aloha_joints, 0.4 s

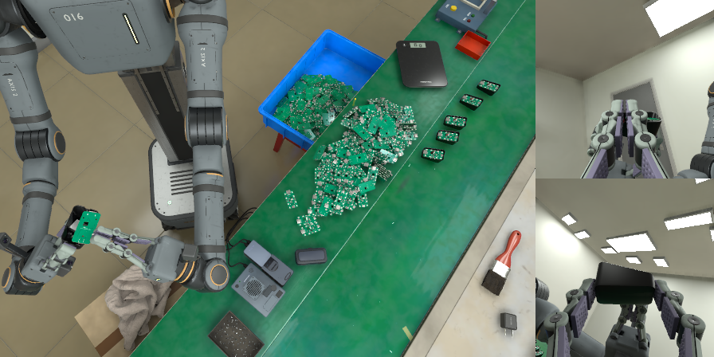R joints 33 3 63 134 -96 -109, 550 -74 488, -15 75 65, 90 -16 40, 66. L joints 54 -7 30 126 -108 87, 572 -14 505, -33 -69 64, -94 30 -15, 2. Torso joints 809. Camera 763 239 1135, -37 7 -93, 17 99 1
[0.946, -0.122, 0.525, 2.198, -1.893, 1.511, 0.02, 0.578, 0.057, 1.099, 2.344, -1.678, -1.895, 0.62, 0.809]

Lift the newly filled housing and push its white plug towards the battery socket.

[0.891, -0.095, 0.730, 2.105, -1.820, 1.667, 0.00, 0.573, 0.000, 1.030, 2.442, -1.700, -1.975, 0.53, 0.809]
